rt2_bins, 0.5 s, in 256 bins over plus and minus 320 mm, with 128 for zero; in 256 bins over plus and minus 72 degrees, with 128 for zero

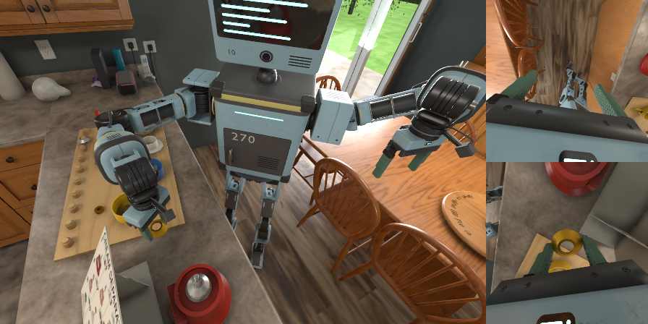R 506 -204 211, 0 1 -100, 99 -16 0, 57. L 271 403 388, 0 0 -100, 49 -87 0, 110. Base. Camera 786 75 797, -71 -12 -69, -23 97 6

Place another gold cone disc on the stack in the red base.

0 155 173 135 127 128 148 134 128 128 128 128 128 128 0 128 128 128
